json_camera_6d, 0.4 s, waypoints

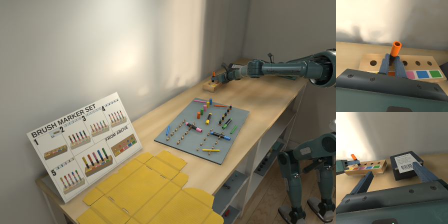R 613 -334 1828, -88 -8 47, 45 -47 76, 110. L 327 -239 1752, -57 0 82, 77 -34 54, 16. Base. Camera 795, 0 -85 -53
{"right": {"position": [0.613, -0.334, 1.828], "rotation": [-0.167, -0.877, -0.451, 0.451, -0.475, 0.756], "gripper": 0.110}, "left": {"position": [0.327, -0.239, 1.752], "rotation": [-0.278, -0.941, -0.191, 0.773, -0.338, 0.537], "gripper": 0.016}, "base": [0.000, 0.000, 0.000]}

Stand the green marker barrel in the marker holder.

{"right": {"position": [0.613, -0.334, 1.828], "rotation": [-0.166, -0.876, -0.452, 0.451, -0.475, 0.756], "gripper": 0.110}, "left": {"position": [0.327, -0.239, 1.752], "rotation": [-0.275, -0.942, -0.191, 0.775, -0.335, 0.537], "gripper": 0.030}, "base": [0.000, 0.000, 0.000]}
